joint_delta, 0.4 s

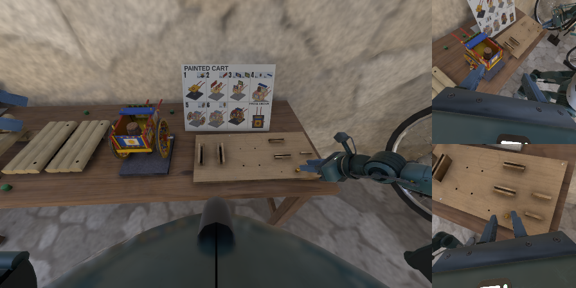R joints 34 83 -64 115 -111 26 2, 438 -325 66, 55 35 -76, 55 -84 1, 30. L joints 105 104 -83 110 -50 77 -47, 363 388 354, 41 -62 -66, -84 -55 -1, 80. Torso joints 414. Base. Head 0 48. Camera 108 0 544, 67 0 -74, 0 -100 0

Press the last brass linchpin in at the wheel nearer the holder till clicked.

R491476497482459498530500 L529586534582501501583500 T502
